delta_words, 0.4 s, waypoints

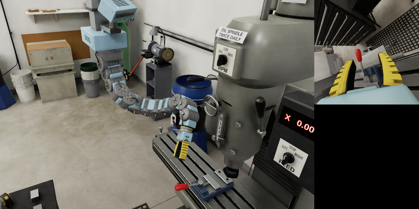R 118 793 913, -26 77 -59, -26 53 81, 63. Base. Camera 1869, 0 47 88, 100 -1 0

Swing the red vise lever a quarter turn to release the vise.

R right 8 down 23 near 43 tipaway 0 close 3 B500500500
